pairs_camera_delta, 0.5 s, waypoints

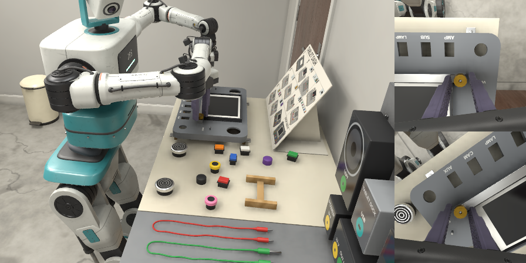R 11 -62 1328, -2 85 52, 74 -34 58, 36. L 37 -189 1539, -2 85 52, -5 -52 85, 36. Base. Camera 720, 2 -85 -52

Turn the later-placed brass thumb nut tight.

R: position x=+0 y=+0 z=+0 rotation rx=+1.4 ry=-57.1 rz=-34.8 | L: rotation rx=+1.2 ry=-57.0 rz=-34.7 | base forward=+0 left=+0 turn_left=+0.0
